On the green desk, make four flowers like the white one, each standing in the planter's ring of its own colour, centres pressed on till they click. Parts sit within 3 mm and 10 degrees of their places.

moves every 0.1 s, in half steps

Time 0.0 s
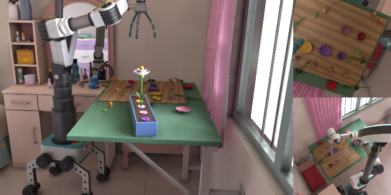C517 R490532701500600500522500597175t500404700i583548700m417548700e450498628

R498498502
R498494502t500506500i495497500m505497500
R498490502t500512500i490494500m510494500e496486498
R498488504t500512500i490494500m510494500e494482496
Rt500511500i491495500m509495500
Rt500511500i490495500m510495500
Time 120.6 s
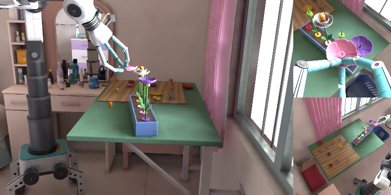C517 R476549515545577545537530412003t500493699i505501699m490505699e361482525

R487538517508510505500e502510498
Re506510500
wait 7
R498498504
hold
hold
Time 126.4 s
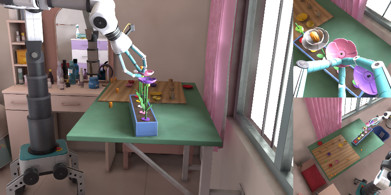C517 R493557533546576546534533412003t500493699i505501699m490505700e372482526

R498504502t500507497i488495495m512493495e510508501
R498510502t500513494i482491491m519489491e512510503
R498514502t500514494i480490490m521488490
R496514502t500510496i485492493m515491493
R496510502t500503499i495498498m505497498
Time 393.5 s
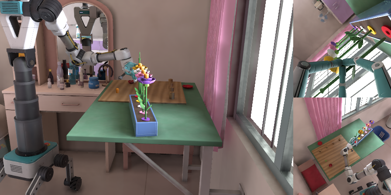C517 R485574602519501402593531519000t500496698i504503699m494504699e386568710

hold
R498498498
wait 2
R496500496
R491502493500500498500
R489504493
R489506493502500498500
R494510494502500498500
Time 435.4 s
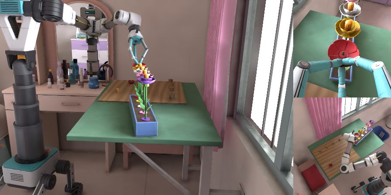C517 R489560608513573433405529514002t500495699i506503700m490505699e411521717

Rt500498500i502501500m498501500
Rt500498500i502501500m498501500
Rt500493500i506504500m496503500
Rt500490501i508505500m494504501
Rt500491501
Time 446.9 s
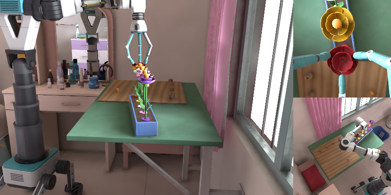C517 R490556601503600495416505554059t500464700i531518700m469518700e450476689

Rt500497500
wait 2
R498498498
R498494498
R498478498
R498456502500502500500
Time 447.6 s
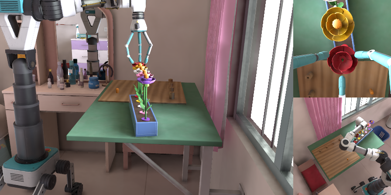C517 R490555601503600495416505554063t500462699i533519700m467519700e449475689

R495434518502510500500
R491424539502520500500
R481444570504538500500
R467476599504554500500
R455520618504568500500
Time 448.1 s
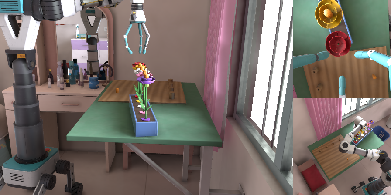C517 R489545609503600496426505567063t500462699i533519700m467519700e444473695

R445554626506574500500t500502500i497498500m503499500
R441578627506576500500t500508500i492496500m507496500
R439592623506574502500t500512500i489494500m510494500
R436602617506572502500t500512500i489494500m510494500
R434610613504568502500t500505500i495497500m505497500
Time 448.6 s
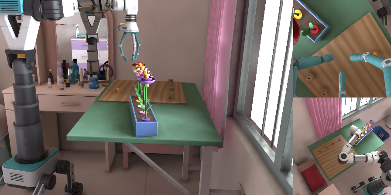C517 R477561636501600498471502596037t500475699i521512700m478513700e426482713

R432614609504564502500t500504500i497498500m504497500
R430618607504562502500t500503500i495497499m504497499
R427620604504558500500t500508498i489493496m511494497
R427618596504552500500t500501500i498499500m502499500
R428610584502542500500i504502501m498502501
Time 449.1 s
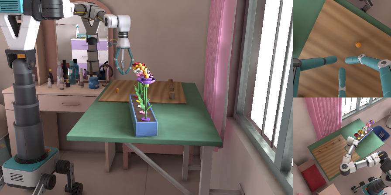C517 R464584657500600500509500600022t500480699i514508698m485508698e404493724

R433596569502532500500
R446574550502520500500
R456554533502512500500
R473532518
hold
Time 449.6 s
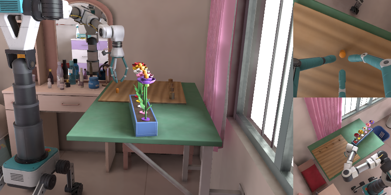C517 R456597666500600500521500598030t500478699i519511699m482511699e391499727

hold
hold
hold
R496514498
R496532496
R496550494
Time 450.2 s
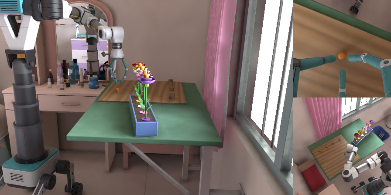C517 R455599666500600501521499598030t500478699i519511699m482511699e391501727

R496556496500498500500t500502500i498499500m501499500
R498552498t500503500i495497499m505497499
R496542498t500501500i499499500m501499500
R498528498500500500500t500503499i496498499m504498499
Rt500499500i502501500m498501500
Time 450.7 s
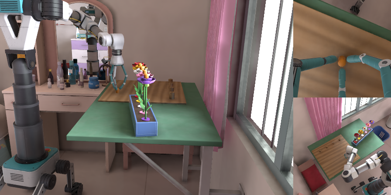C517 R455609666500600500520500598024t500481699i516509699m484509699e391508726

R498504498
Rt500501501i499500501m501499501
Rt500505501i497498501m503498501
Rt500504500
Rt500505500i495497500m505497500
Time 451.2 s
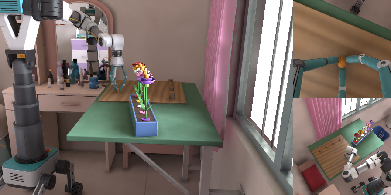C517 R455609666500600500520500598019t500484700i514508700m486508700e391509726

Rt500502499i497499499m503498499
Rt500506498i492496497m508496497
Rt500510497i488493495m512493495
Rt500511496i487492494m513492494
Rt500510497i487492495
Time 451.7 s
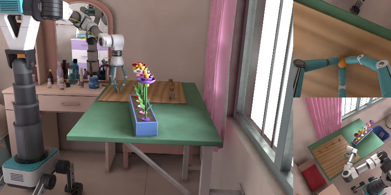C517 R455609666500600500520500598013t500488699i511507699m489507699e391509726

hold
hold
R498480498m513493495
R500462498
R514440501
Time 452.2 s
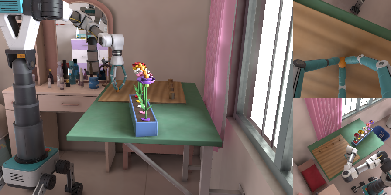C517 R455608666500600500520500598013t500488699i511507699m489506699e391507726

R532426502500502500500
R556408498500506500500
R575390488500510500500
R586376470500516500500
R589370451500522502500
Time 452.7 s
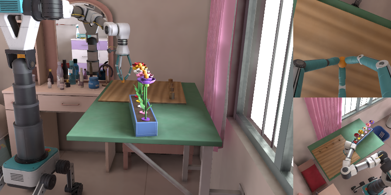C517 R466590665500600500524500597012t500488699i511506699m489507699e399496725

R583372430500528502500
R578374414500532502500
R571382399500538502500
R564388387500540502500
R557396375500544502500
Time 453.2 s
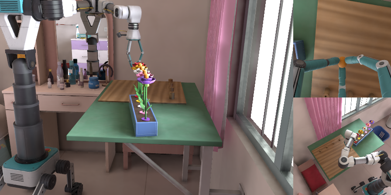C517 R481567649499600501545500590012t500488699i511506699m489507699e420483716

R550402368500546502500
R544412360500548502500
R537420353498550502500
R529434347498550502500
R521448348498550504500
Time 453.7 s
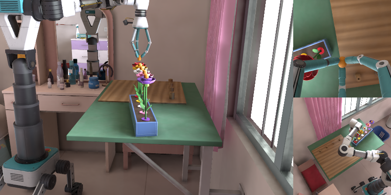C517 R490551623497600501570501571012t500488699i511506699m489507699e441476699

R512470359500546502500
R503492377498538502500
R495510410498528500500
R490520443498516500500
R490518471
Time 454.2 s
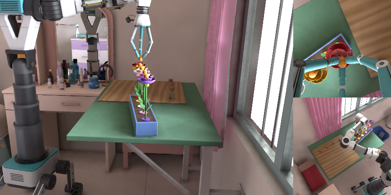C517 R492549601496600502585502552012t500488699i511506699m489507699e453476683

hold
hold
hold
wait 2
R494500500
R494502504
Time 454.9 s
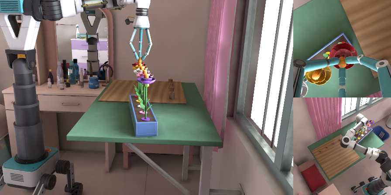C517 R491551599496600502586502551012t500488699i511506699m489507699e454477683

R492504505
R494506504
R494510502
R496512500
R496512498
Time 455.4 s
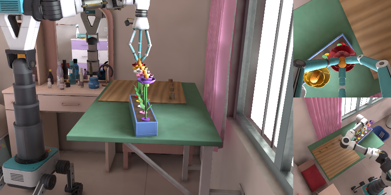C517 R490553600496600502586503551012t500488699i511506699m489507699e453477684

R498512498
R498512498
R498512498
R498510498i486493495m512493496
R496510498
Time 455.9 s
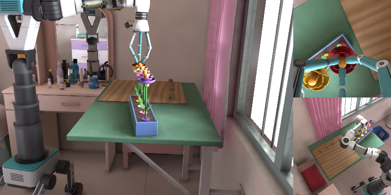C517 R490555600496600501586503551012t500488699i511506699m489507699e454478683

R496508498
R498498498
hold
hold
hold
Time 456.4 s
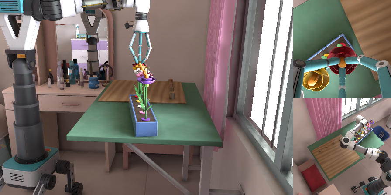C517 R490556600496600501586502551013t500488699i511507699m489507699e454478683

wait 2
R496496498500514500500
R494496498500530500500
R490496499500550500500
R488496499502562500500
R490498499502560500500
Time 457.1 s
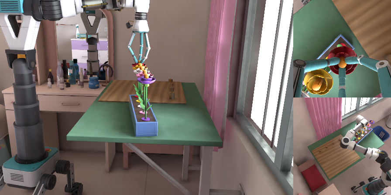C517 R490556601496600502594503533013t500488699i511507699m489507699e454478683

R492498499500548500500t500507497i490494496m510495496
R494498498500532500500t500502499i497498499m503498499
Rt500499500i501500500m499500500
Rt500499500i501501500m499501500
Rt500499500i501501500m498501500
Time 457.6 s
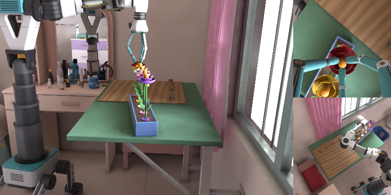C517 R489556601497600503599503511016t500486699i513508699m487507699e454479683

Rt500499500
hold
R498496498
R498494498t500499500i501500500
hold
Rt500499501
Rt500499501
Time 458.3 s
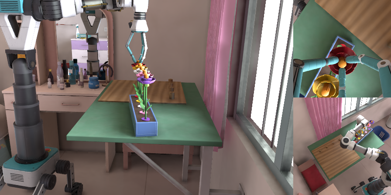C517 R489555601497600503599503511019t500484700i514508699m486508699e454479683

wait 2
R496496498
R494496498
hold
R494496498
hold
R494498498
Ri501500500
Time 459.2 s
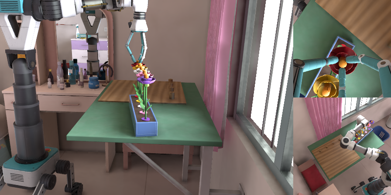C517 R489555601497600503599503511019t500484700i514508699m486508699e454479683

R496498498
hold
hold
hold
R498496498
hold
hold
R498498498
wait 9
R500498496
R502498494
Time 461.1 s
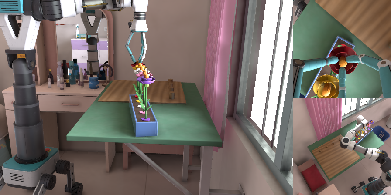C517 R489555600497600503599503511020t500484700i515508699m486508699e454479683

R503498492
R503498492
R503496492
R501496492
R499496492
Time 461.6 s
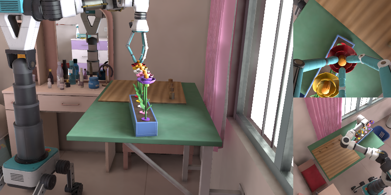C517 R490555599497600503599503511020t500484700i515508699m486508699e455479682

R500498494
R500498494
hold
hold
hold
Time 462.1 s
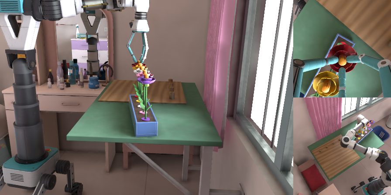C517 R490555598497600503599503511020t500484700i515508699m486508699e455479681

hold
hold
R498498496
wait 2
R496496500
R492496503
R488496505
R486498505
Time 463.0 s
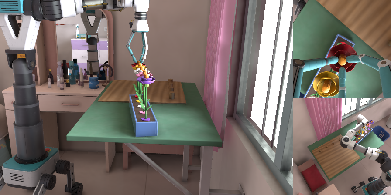C517 R490555599497600503599503511020t500484700i515508699m486508699e455479682

R488498505
R490498505
R494498504
R494498504
hold
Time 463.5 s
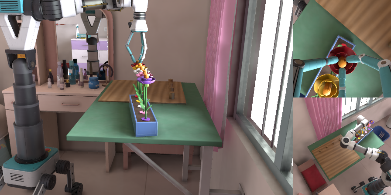C517 R489555600497600503599503511020t500484700i515508699m486508699e454478683

R494498502
hold
hold
R496496500
hold
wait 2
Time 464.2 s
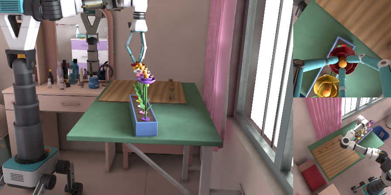C517 R488555601497600503599503511020t500484700i515508699m486508699e454478684

hold
hold
R498498498
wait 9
R498498498
hold
R500498498
hold
hold
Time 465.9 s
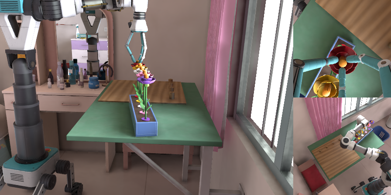C517 R489555600497600503599503511020t500484700i515508699m486508699e454478683

hold
hold
hold
hold
hold
R498496498
hold
hold
hold
hold
hold
hold
hold
Rt500498500i501501500m498501500
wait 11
R498494498
R498492498
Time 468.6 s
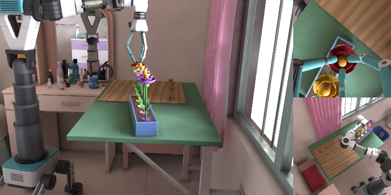C517 R489555600497600503599503511024t500482700i516509699m484509699e454478683

R496486498
R496484498
R496482498
R496482498
hold
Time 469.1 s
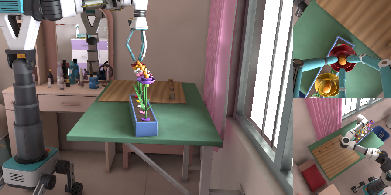C517 R489552600497600503599503511024t500482700i516509699m484509699e454478683

hold
hold
hold
R498478498500498500500
R499458492500496500500
R504428474500482498500
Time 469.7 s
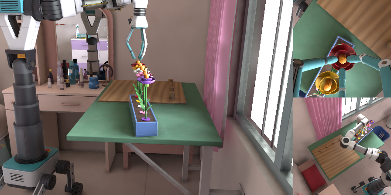C517 R489550600497600503599503512024t500482700i516509699m484509699e454477683

R510406447500466498500
R518396418500446496500
R524398396500432496500t500499500i501501500m499501500
R529406382500420496500e541452381
R531416375500414496500e535444373
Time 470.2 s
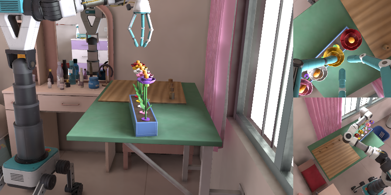C517 R493532586498600502590501544025t500481700i517510699m484510700e459470670

R531426371498412496500e530450367
R529438372498412496500
R527454382498420496500
R524472396498428496500
R518492422498446496500
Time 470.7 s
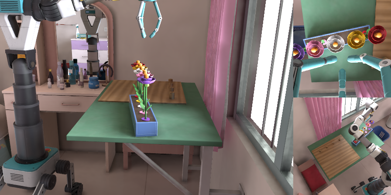C517 R499521563499600501553499585026t500481700i517510699m483510700e464463646

R512506447498462496500
R504508472
R501504486498490498500
R498500494
hold
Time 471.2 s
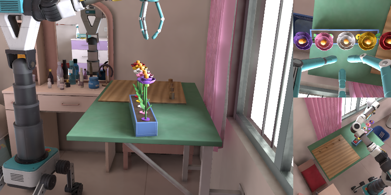C517 R501522556500600500538499592026t500481700i517510699m483510700e465464640

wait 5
R496496502
hold
hold
hold
hold
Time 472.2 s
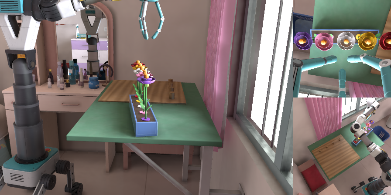C517 R501522556501600500538500592026t500481700i517510699m483510700e465464641

R495510486500488500500
R492524473500474500500
R488546453500456500500
R487564439500442500500
R485580431500436500500
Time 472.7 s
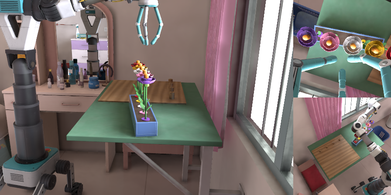C517 R500529549500600500517499599026t500481700i517510699m483510700e466466636

R485590431500434500500
R485600439500440500500
R488602449498450500500
R489592465498464500500
R492572479
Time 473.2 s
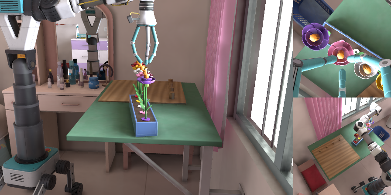C517 R498547539499600501482499598026t500481700i517510699m483510700e467471627

R495544490
hold
hold
hold
hold
R498504502
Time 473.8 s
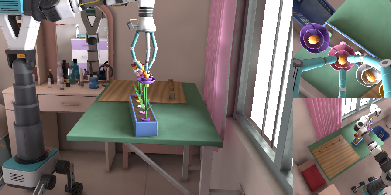C517 R498552538500600500479500598026t500481700i517510699m483510700e467472626

R498510502500500498500t500503500i498499500m502498500
R496514502t500504499i496497499m504497499
R496514502t500508497i490494497m510494497
R496510502t500501500i499500500m501500500
R498506502i502501501m498501501
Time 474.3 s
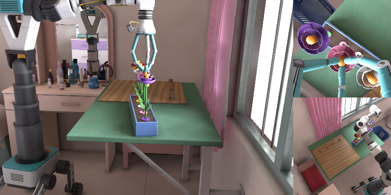C517 R498554538500600500479500598014t500486699i511507698m489507698e467472626

R498504500t500497502
R498502500m498501501
R498500502
R500498504
R502496504
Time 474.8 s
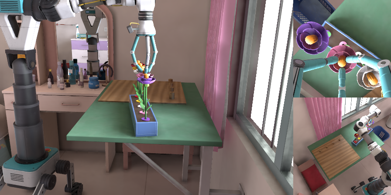C517 R498555538500600500479500598020t500484700i514508699m486508700e467472626

R502496504
R502496504
hold
R500498504
hold
hold
